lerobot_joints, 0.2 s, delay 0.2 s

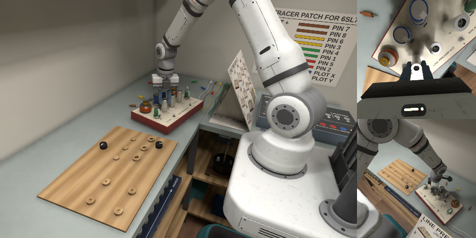R joints 26 36 106 0 38 30, 527 -230 101, 0 0 -100, -83 -56 0, 26. Torso joints 521. Base. Camera 174 556 537, 29 -80 -52, -93 -37 6
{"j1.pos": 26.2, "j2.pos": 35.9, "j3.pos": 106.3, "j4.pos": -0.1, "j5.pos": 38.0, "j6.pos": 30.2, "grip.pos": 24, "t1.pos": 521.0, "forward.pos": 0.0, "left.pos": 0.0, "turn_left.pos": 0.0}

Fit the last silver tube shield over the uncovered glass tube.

{"j1.pos": 26.1, "j2.pos": 37.2, "j3.pos": 106.2, "j4.pos": -0.1, "j5.pos": 36.9, "j6.pos": 30.2, "grip.pos": 15, "t1.pos": 520.5, "forward.pos": 0.0, "left.pos": 0.0, "turn_left.pos": 0.0}
